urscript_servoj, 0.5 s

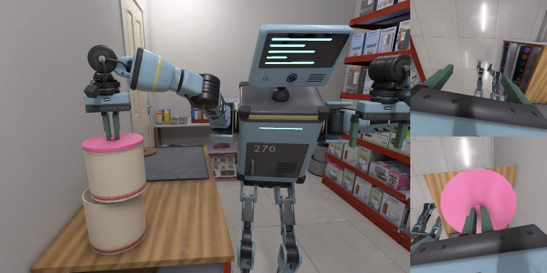R joints 145 1 88 58 66 106 97, 516 -534 354, -1 0 -100, 35 -94 0, 11. L joints 133 46 -69 111 113 -115 72, 415 219 323, 0 0 -100, 0 -100 0, 110. Torso joints 401. Base. Camera 1096 -181 516, -96 -14 -26, -14 99 -1
servoj([2.5277, 0.0119, 1.5272, 1.0142, 1.1597, 1.8475, 1.6914]) # right
rq_move(230) # right
servoj([2.3138, 0.7980, -1.2014, 1.9313, 1.9785, -2.0101, 1.2647]) # left
rq_move(0) # left
set_torso([0.401])
set_base([0.000, 0.000, 0.0000])

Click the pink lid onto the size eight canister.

servoj([2.5298, 0.0736, 1.5164, 0.9936, 1.1543, 1.8377, 1.6488]) # right
rq_move(255) # right
servoj([2.3122, 0.8028, -1.2005, 1.9334, 1.9784, -2.0095, 1.2620]) # left
